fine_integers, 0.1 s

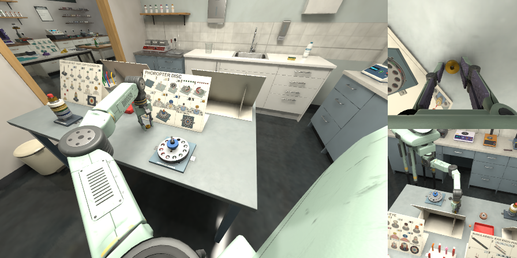R 871 -159 20, 0 0 -100, -10 99 0, 37. Base. Head -34 40. Camera 226 -48 492, 63 -43 -64, -56 -83 0
87105,-15930,2034,-1636,31352,-37,3698,0,0,0,-6001,7004

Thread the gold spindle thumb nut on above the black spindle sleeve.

87098,-15945,2013,-1637,31358,-30,5,-21,-11,0,-5996,7003
